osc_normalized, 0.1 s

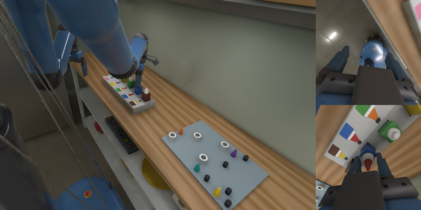R 479 198 108, 0 1 -100, 62 78 0, 41. L 227 449 116, 3 4 -100, 66 -75 -1, 94. Base. Camera 14 -504 555, 55 61 -57, 79 -61 10

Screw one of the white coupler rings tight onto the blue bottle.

[0.000, 0.000, 0.000, 0.000, 0.000, 0.000, 0.38, 0.000, 0.000, 0.000, 0.000, 0.000, 0.000, -1.00, 0.000, 0.000, 0.000]
